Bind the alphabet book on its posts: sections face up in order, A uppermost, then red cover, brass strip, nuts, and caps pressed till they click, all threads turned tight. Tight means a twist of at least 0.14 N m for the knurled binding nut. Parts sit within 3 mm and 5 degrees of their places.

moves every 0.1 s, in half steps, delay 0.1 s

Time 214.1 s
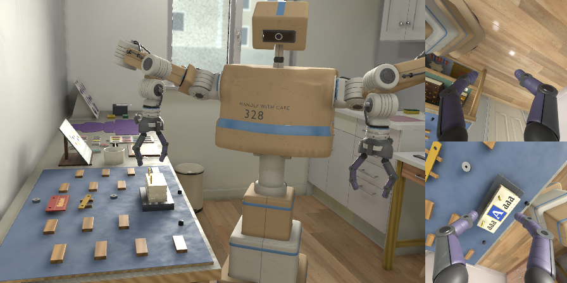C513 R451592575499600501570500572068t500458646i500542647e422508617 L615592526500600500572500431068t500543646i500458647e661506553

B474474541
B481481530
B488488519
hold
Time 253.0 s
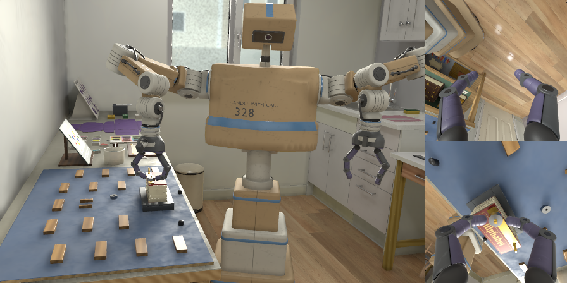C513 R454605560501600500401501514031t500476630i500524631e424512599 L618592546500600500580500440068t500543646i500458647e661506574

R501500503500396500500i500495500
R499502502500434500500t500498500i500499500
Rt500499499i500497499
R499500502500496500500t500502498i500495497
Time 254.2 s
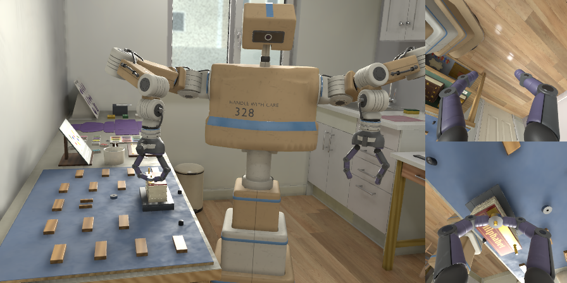C513 R453606560500600500414500551018t500482630i500517630e423515599 L618592546500600500580500440068t500543646i500458647e661506574

R501498503500610500500t500503498i500493497
R499498502500606500500i500494498e502504496
R500498500500608500500t500502499
R502496501500608500500i500495498
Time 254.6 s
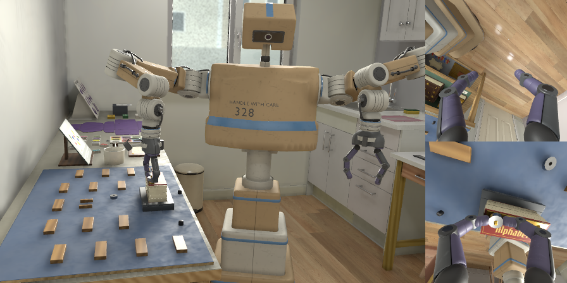C513 R453606560501600500475500597019t500482629i500517630e423516599 L618592546500600500580500440068t500543646i500458647e661506574

R500498500500608500500
R500498500500608500500i500495498e505498496
R500498500500606500500
R502496501500606500500
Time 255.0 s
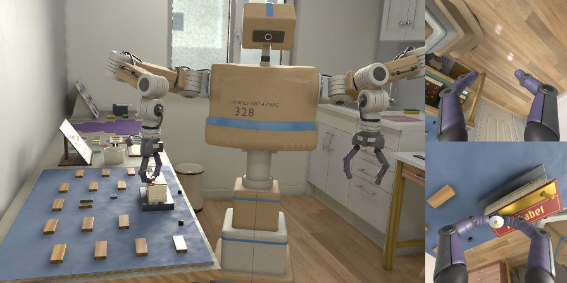C513 R453606560500600500551500586019t500482630i500518630e422517599 L618592546500600500580500440068t500543646i500458647e661506574

R499496502500610500500e505498496
R499498502500610500500e506490496
R500498500500608500500
R500498500500610500500
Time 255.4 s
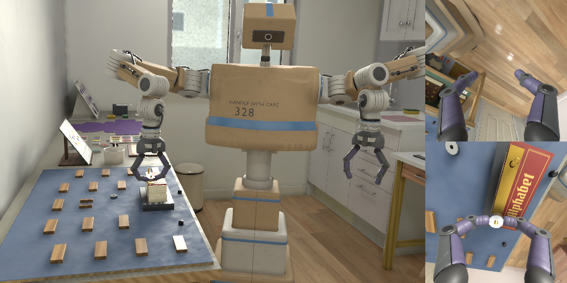C513 R453606560500600499597500526019t500482630i500517630e423517599 L618593546500600500580500440068t500543646i500458647e661506574

R499498502501610498500
R499496502501610498500e504494497
R499496502500610500500
R499498502500608500500e505498496
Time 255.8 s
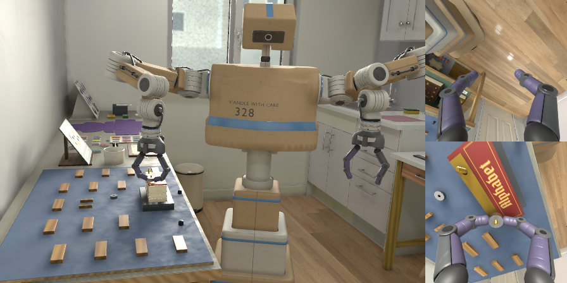C513 R453606560500600500586500449019t500481630i500517630e423517599 L618592546500600500580500440068t500543646i500458647e661506574

R501498503500608500500
R499496502500610500500
R499498502500610500500e504494497
R499498502500610500500
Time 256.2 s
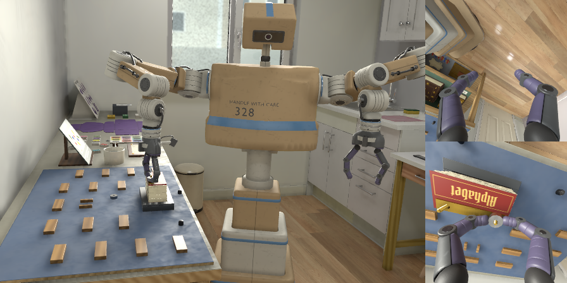C513 R453606560500600500526500403019t500481630i500517630e422517599 L618593546500600500580500440068t500543646i500458647e661506574

R501496503500602500500e504494497
R501496503500566500500
hold
hold
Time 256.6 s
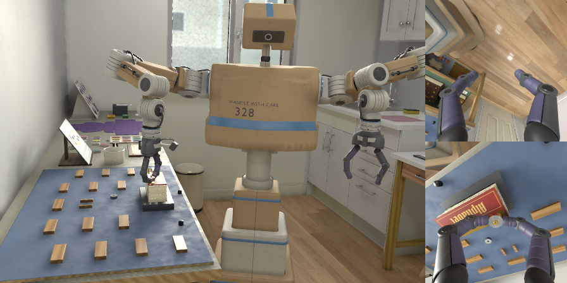C513 R453606560500600500468500405019t500481630i500517630e423517599 L618592546500600500580500440068t500543646i500458647e661506574

hold
Ri500496498
hold
R501496503t500502499
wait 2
R501496503498504499500t500501499i500498499
R501496503498508499500t500501500i500499500
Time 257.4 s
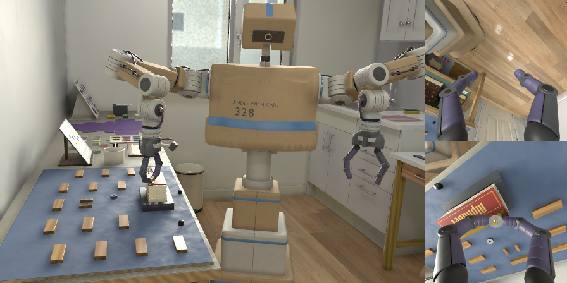C513 R454606560500600500467500406020t500481630i500517630e423517599 L618592546500600500580500440068t500543646i500458647e661506574

R501494503t500498500i500502500
R501492503500496500500t500496500i500504500
R501492503500458500500t500495500i500505499
R501492503500416500500
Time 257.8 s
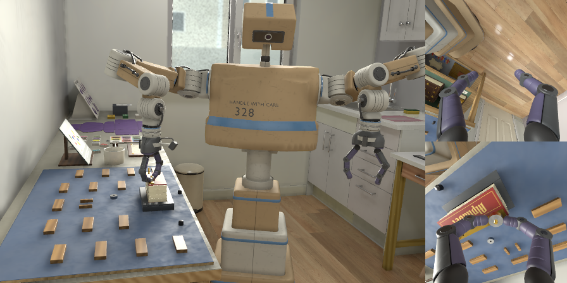C513 R454605560500600499476500403027t500477630i500521631e422516600 L618592546500600500580500440068t500543646i500458647e661506574

R501494503500396500500i500503500e506488496
R501494503500392500500
R501494503499390502500
R501496503500390500500
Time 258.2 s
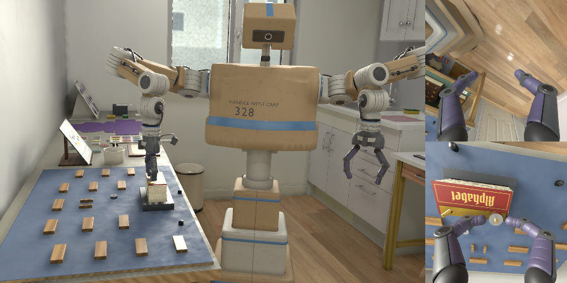C513 R454605560500600499551499414031t500475630i500523630e423514600 L618592546500600500580500440068t500543646i500458647e661506574

R501498503500392500500t500501500e506492496
R499498502500392500500
R499496502499392502500
R501496503499392502500e510488494
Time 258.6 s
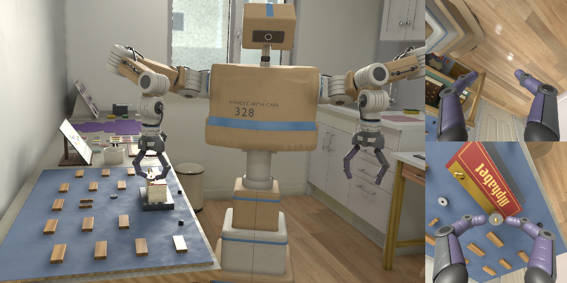C513 R454605560500600500597500475031t500476630i500523630e424513600 L618592546500600500580500440068t500543646i500458647e661506574

R501498503500390500500
R501498503500390500500
R501498503500394500500e503506495
R501496503499394502500
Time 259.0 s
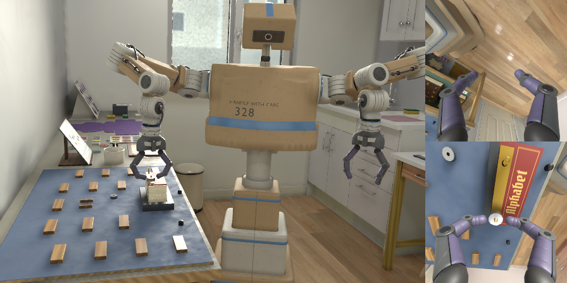C513 R454605560500600500586500552031t500476630i500523630e424512599 L618592546500600500580500440068t500543646i500458647e661506574

R499498502500392500500
R499498502500390500500
R501498503500392500500
R501496503498390499500e501502498
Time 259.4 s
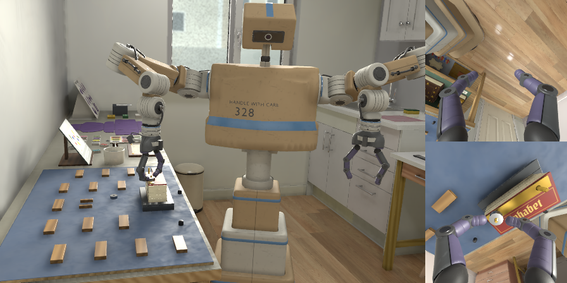C513 R454605560500600500525500597031t500476630i500523630e424511599 L618592546500600500580500440068t500543646i500458647e661506574

R501496503498390499500
R501498503500390500500
R501498503499390502500
R501498503499392502500e499506497
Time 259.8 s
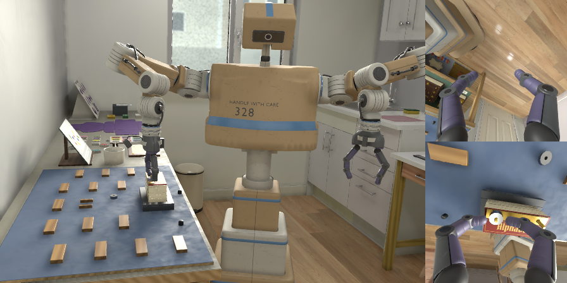C513 R454605560500600500448500586031t500476630i500523630e425511599 L618592546500600500580500440068t500543646i500458647e661506574

R501498503500392500500
R499498502500390500500
R500498500498390499500
R501502503498390499500t500505500i500495500e498506499
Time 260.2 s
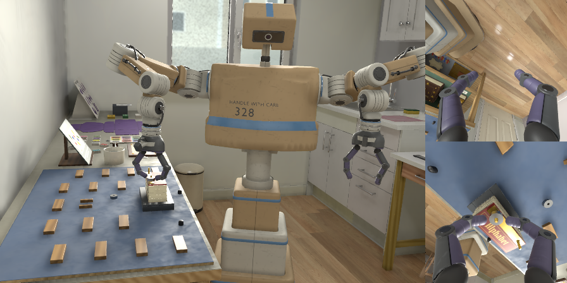C513 R454605560500600500403500525031t500476630i500523630e424511599 L618592546500600500580500440068t500543646i500458647e661506574

R501502503500390500500
R499502502500400500500i500495500
R499500502500436500500t500502500i500500501
R501502503t500499499i500498499
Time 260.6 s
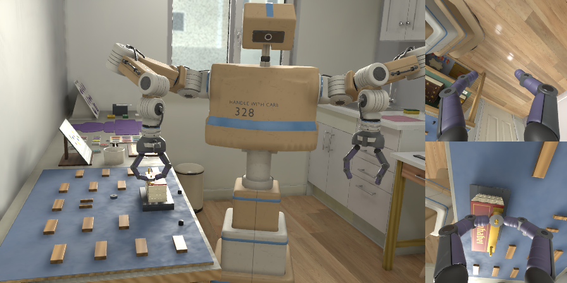C513 R454606560501600500409500459022t500481630i500519631e424512599 L618592546500600500580500440068t500543646i500458647e661506574

Rt500501498i500495497
R501498503500508500500t500502498i500492496
R501498503500544500500
R501496503500584500500t500504498i500492497
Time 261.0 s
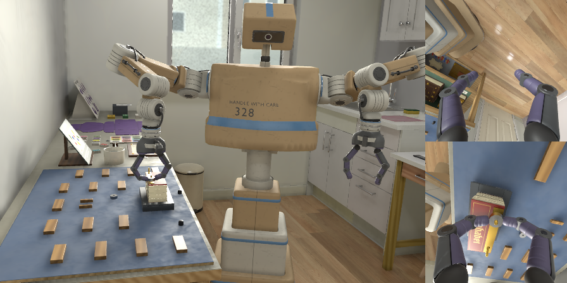C513 R454606560500600500405501469020t500481629i500517629e424513599 L618592546500600500580500440068t500543646i500458647e661506574

R501496503500604500500t500504499
R501496503500608500500
R501496503499610502500t500505498
R501498503499610502500t500505498i500492497e503504495
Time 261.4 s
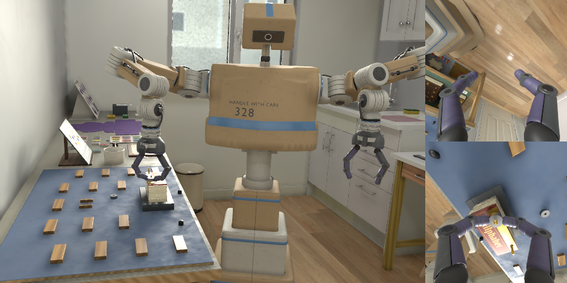C513 R454606560500600500410500544019t500481629i500517630e423515599 L618592546500600500580500440068t500543646i500458647e661506574

R501498503500610500500
R502496501500608500500
R502496501500610500500i500493497
R501498503500608500500t500503499
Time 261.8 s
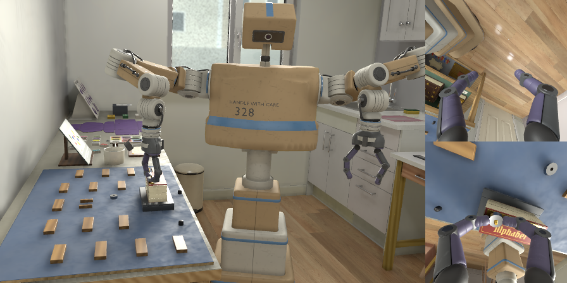C513 R454606560500600500467500595019t500482629i500517630e423517599 L618592546500600500580500440068t500543646i500458647e661506574

R501498503500610500500i500494498e502504496
R501498503500610500500e504494497
R501496503500610500500t500502499i500495498e506490496
R501496503500610500500
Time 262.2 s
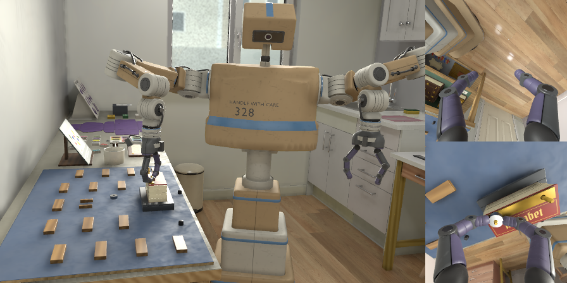C513 R454606560500600500544500590019t500482630i500517631e423516599 L618592546500600500580500440068t500543646i500458647e661506574

R501498503500612500500
R499498502500608500500i500496498
R499498502500608500500e505496496
R501498503500608500500e506488496
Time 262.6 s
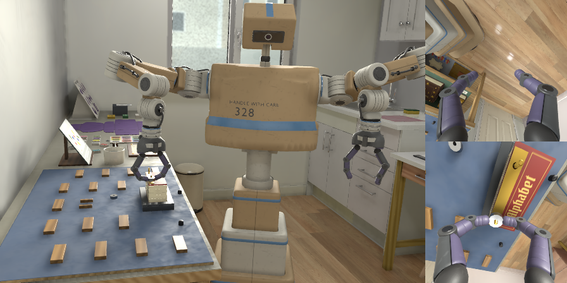C513 R454606560500600500595500532019t500481629i500517631e422517599 L618592546500600500580500440068t500543646i500458647e661506574

R501496503500610500500i500495498
R499498502501610498500t500503499
R499498502501608498500i500494498e498504499
R501496503500608500500e504494497
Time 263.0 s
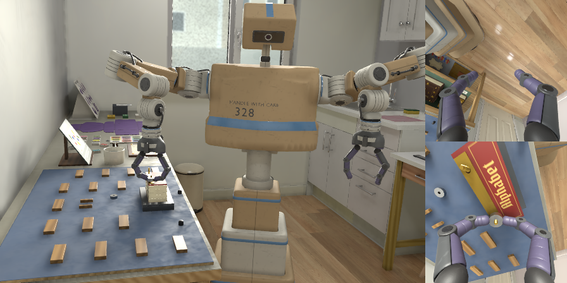C513 R454606560501600500589500455019t500482630i500517631e422517599 L618592546500600500580500440068t500543646i500458647e661506574

R501496503500610500500e506490496
R501498503500610500500
R501498503500608500500
R501498503500610500500i500495498
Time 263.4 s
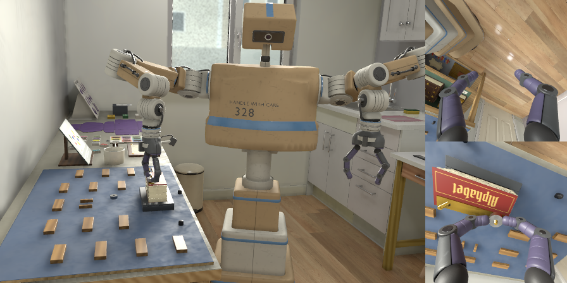C513 R454606560500600500530500405019t500481630i500517631e422517599 L618592546500600500580500440068t500543646i500458647e661506574

R501498503500608500500t500502499i500496498e502502496
R501498503500600500500
R501496503500566500500
R501498503500526500500
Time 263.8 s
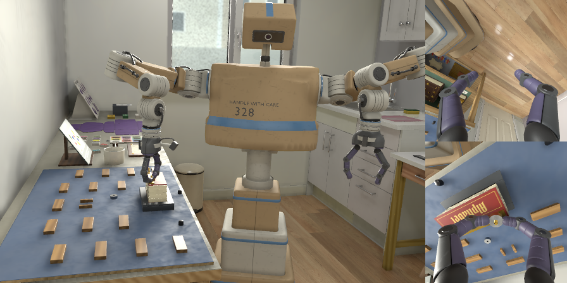C513 R454606560500600500466500406019t500481630i500517631e422518599 L618592546500600500580500440068t500543646i500458647e661506574

Ri500495498
hold
R501496503i500496498
R501496503500502500500t500501500i500499500
R501496503500506500500t500499500i500501500
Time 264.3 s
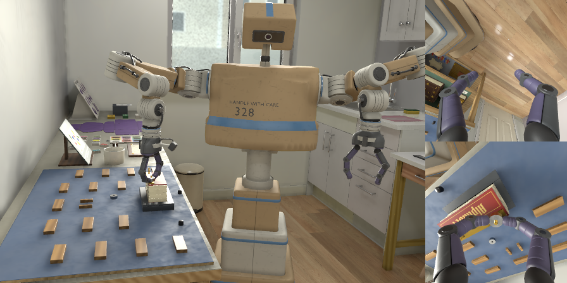C513 R454606560500600500463500407020t500481630i500518631e422518599 L618592546500600500580500440068t500543646i500458647e661506574

R501496503t500497500i500503500
R501494503498496499500t500495500i500505500e504488500
R501492503498458499500e506478501
R499492502499416502500e508482497
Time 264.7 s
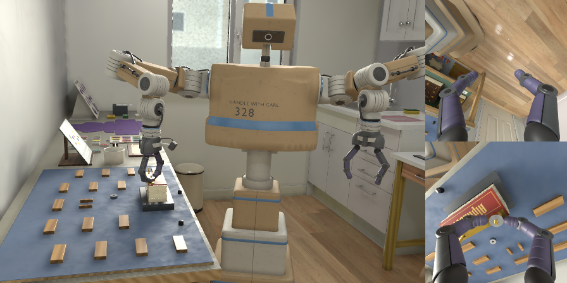C513 R454605560501600500472500404029t500477630i500522631e423516600 L618592546500600500580500440068t500543646i500458647e661506574

R499492502499396502500e510488494
R501494503500392500500e506490496
R501494503500390500500
R501496503500392500500
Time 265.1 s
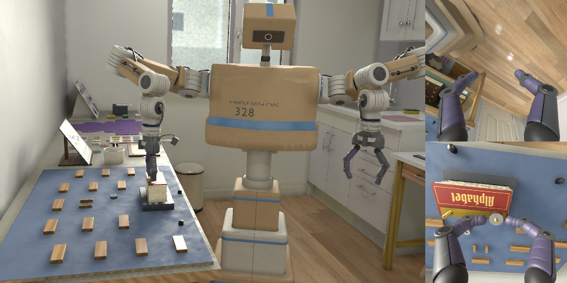C513 R454605560500600500547500412031t500476630i500523631e423513600 L618592546500600500580500440068t500543646i500458647e661506574

R501498503500392500500
R500498500500390500500
R500498500500392500500
R501496503499392502500
